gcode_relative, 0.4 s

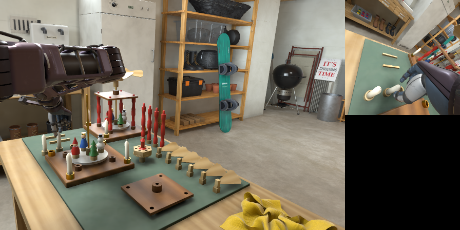R 494 103 90, 0 -1 -100, 94 34 0, 15, tips 12 20 104, 13 58 106, 5 37 62, -8 34 55, -18 33 50. Base. Camera -209 -584 422, 91 32 -26, 34 -94 6

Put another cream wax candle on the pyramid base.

G91 G1 X-0.3 Y0.0 Z-12.7
